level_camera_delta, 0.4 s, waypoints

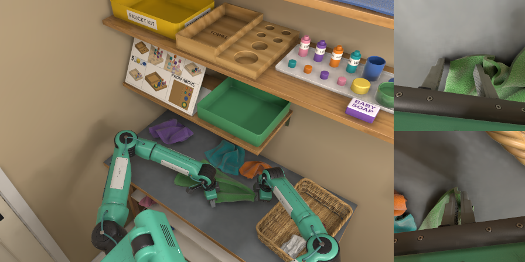R 234 1311 849, -20 97 15, -6 14 -99, 6. L 23 1344 861, 11 99 2, -19 0 98, 50. Base. Camera 1362, -3 71 70, 100 4 0

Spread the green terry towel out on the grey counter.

R500500500500500500499 L500503500500500500501 B500500500
